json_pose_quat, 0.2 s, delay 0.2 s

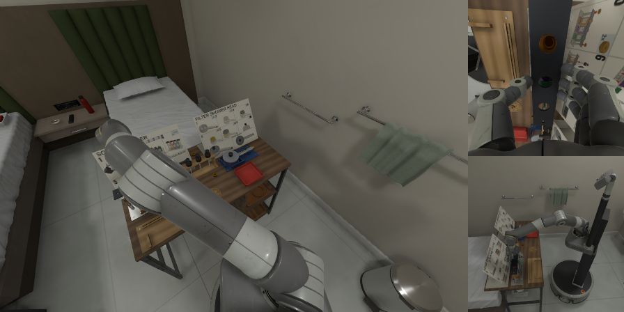R 503 537 171, -1 0 -100, 87 49 -1, 50, tips 0 -38 176, 30 35 178, 0 35 178, -30 35 178. Base. Camera 20 151 823, 67 -6 -74, -8 -100 0
{"arm": {"position": [0.503, 0.537, 0.171], "rotation": [0.002, -0.503, -0.864, 0.002], "gripper": 0.050, "thumb": [0.000, -0.038, 0.176], "index": [0.030, 0.035, 0.178], "middle": [0.000, 0.035, 0.178], "ring": [-0.030, 0.035, 0.178]}, "base": [0.000, 0.000, 0.000]}

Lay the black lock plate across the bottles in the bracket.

{"arm": {"position": [0.505, 0.538, 0.161], "rotation": [0.001, -0.503, -0.864, -0.002], "gripper": 0.035, "thumb": [0.000, -0.017, 0.170], "index": [0.030, 0.024, 0.175], "middle": [0.000, 0.023, 0.175], "ring": [-0.030, 0.025, 0.176]}}
